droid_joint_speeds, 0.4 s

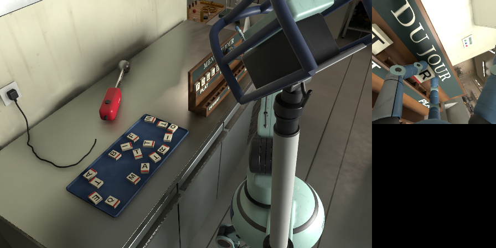R joints 87 71 47 109 72 -60, 231 -782 186, 93 -37 0, -32 -80 51, 92, tips 0 -24 146, 98 57 127, -21 13 147. Torso joints 268. Base. Camera 24 723 971, 22 -72 -66, -96 -29 -1

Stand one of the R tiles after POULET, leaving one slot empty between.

[0.01, 0.17, -0.25, -0.04, 0.10, 0.08, 0.45, 0.000, 0.000, 0.000, 0.000, 0.000, 0.000, 0.000, 0.000, 0.000, 0.000, 0.000, 0.000, 0.000]
